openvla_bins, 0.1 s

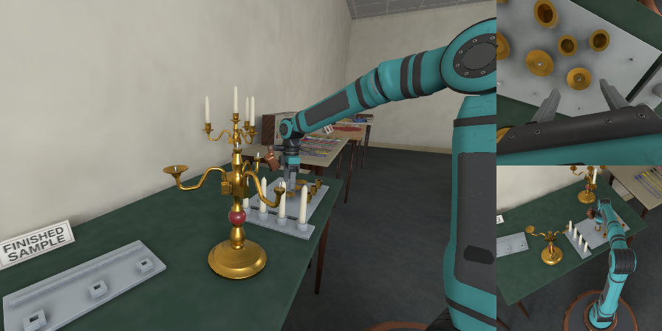R 170 71 950, -1 96 28, 11 28 -95, 75. Base. Camera 411, 1 -96 -28

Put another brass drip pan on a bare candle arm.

128 132 129 128 128 128 173 128 128 128
